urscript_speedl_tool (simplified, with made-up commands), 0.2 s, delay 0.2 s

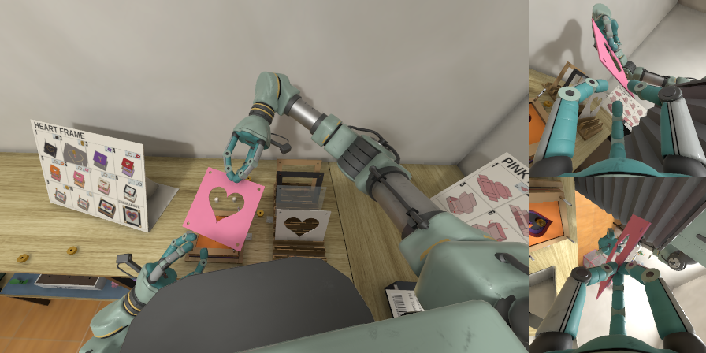R -67 381 322, -37 47 -80, -19 -88 -43, 0, tips 0 -8 146, 5 4 146, -5 4 146. L -160 470 190, 71 -43 55, -20 -88 -43, 33, tips 0 25 146, 21 -12 147, -21 -12 147. Base. Camera 668, 0 76 64, 100 0 0

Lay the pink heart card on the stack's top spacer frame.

right: speedl(in_tool([0.000, 0.000, 0.000, 0.00, 0.00, 0.00]), a=5)
right: rq_move(205)
right: set_thumb([0.000, 0.000, 0.000])
right: set_index([0.000, 0.000, 0.000])
right: set_middle([0.000, 0.000, 0.000])
left: speedl(in_tool([-0.005, -0.001, 0.059, 0.07, 0.03, 0.01]), a=5)
left: rq_move(208)
left: set_thumb([0.000, -0.025, 0.000])
left: set_index([-0.026, 0.015, 0.000])
left: set_middle([0.020, 0.016, 0.000])
set_base([0.000, 0.000, 0.00])
